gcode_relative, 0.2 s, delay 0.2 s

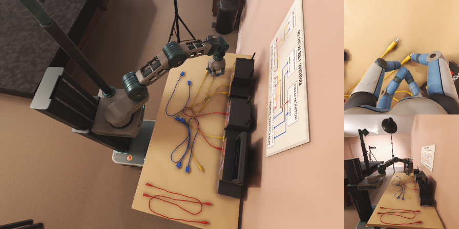R 617 389 40, -1 -2 -100, 95 -31 0, 13, tips 0 -16 157, 45 0 157, 0 16 157, 7 0 143. Base. Camera 506 -336 1064, -13 36 -92, 99 11 -10

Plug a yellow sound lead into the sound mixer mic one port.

G91 G1 X0.2 Y0.1 Z-5.4 A0.0 B0.0 C0.0 S13.2
